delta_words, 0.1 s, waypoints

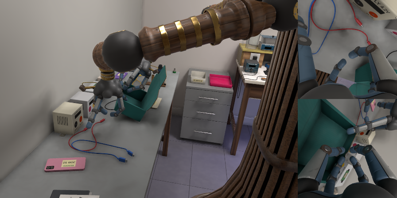R -92 519 1277, -57 70 -44, -82 -52 24, 29, tips 0 -24 179, 25 -1 179, 0 24 179, -25 1 179. L -153 575 1061, 1 100 0, -90 1 44, 17, tips 0 19 163, 145 0 159, 0 -18 163, -148 0 156. Base. Camera 1465, 2 42 91, 100 -5 0

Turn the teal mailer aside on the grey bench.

R left 6 up 4 away 15 tipnear 1 ccw 4 tipleft 4 open 1t500500500i499501500m500500500r501501500 L left 3 down 4 away 16 cw 3 tipleft 1 close 1t500500500i502500499m500500499r502500502 B500500500
